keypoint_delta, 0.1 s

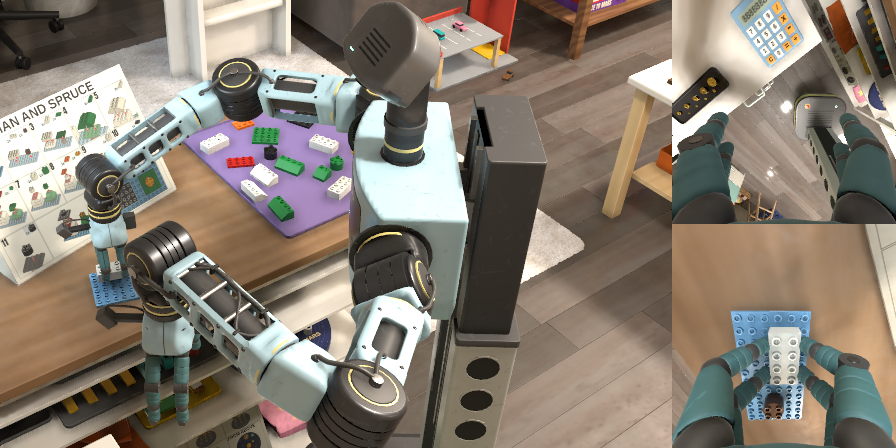R -394 1190 1315, -1 100 2, -36 -2 93, 24, tips 19 -20 130, 19 21 131, -19 20 131, -19 -20 131. L -187 945 824, 0 100 0, 0 0 100, 112, tips 19 66 131, 19 -66 131, -19 -66 131, -19 66 131. Base. Camera 1231, 2 63 78, 100 -3 0

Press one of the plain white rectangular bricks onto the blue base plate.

R500507499494501515504501487t500527486i500458473m500459472r500540475 L500500500500500500500500500 B500500500
